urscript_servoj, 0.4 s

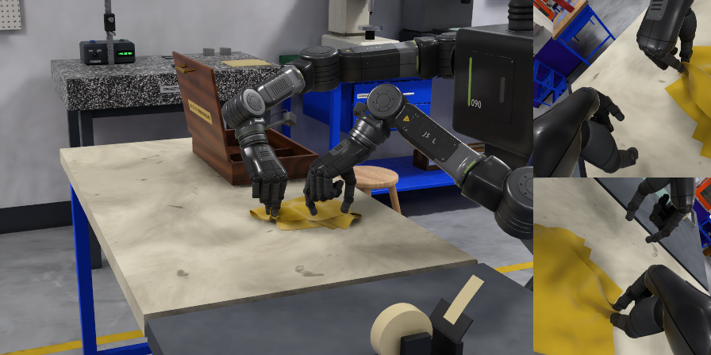R joints 88 19 -97 56 126 -64 -71, 564 -48 29, 0 -1 -100, -12 99 -1, 0, tips 16 35 125, 19 49 125, 6 45 62, -10 43 56, -22 42 51. L joints 56 29 -51 111 34 -93 48, 506 101 76, 0 0 -100, -99 14 0, 29, tips 15 -16 124, 15 -77 125, 6 -44 75, -10 -40 66, -21 -39 60. Torso joints 287. Base. Camera 1103 1321 535, -34 -90 -28, -93 36 0
servoj([1.5364, 0.3354, -1.6999, 0.9806, 2.1940, -1.1216, -1.2306]) # right
rq_move(255) # right
set_thumb([0.016, 0.035, 0.125]) # right
set_index([0.019, 0.049, 0.125]) # right
set_middle([0.006, 0.045, 0.062]) # right
set_ring([-0.010, 0.043, 0.056]) # right
set_little([-0.022, 0.042, 0.051]) # right
servoj([0.9819, 0.5088, -0.8816, 1.9338, 0.6008, -1.6312, 0.8351]) # left
rq_move(178) # left
set_thumb([0.015, -0.016, 0.124]) # left
set_index([0.015, -0.077, 0.125]) # left
set_middle([0.006, -0.044, 0.075]) # left
set_ring([-0.010, -0.040, 0.066]) # left
set_little([-0.021, -0.039, 0.060]) # left
set_torso([0.287])
set_base([0.000, 0.000, 0.0000])

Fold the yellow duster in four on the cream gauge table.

servoj([1.5465, 0.3959, -1.6788, 1.0271, 2.2001, -1.1481, -1.2351]) # right
set_thumb([0.016, 0.050, 0.120]) # right
set_index([0.019, 0.037, 0.120]) # right
set_ring([-0.011, 0.044, 0.055]) # right
set_little([-0.021, 0.041, 0.051]) # right
servoj([0.9814, 0.5092, -0.8817, 1.9330, 0.6007, -1.6303, 0.8348]) # left
set_index([0.015, -0.077, 0.126]) # left
set_base([0.000, 0.000, -0.0003])
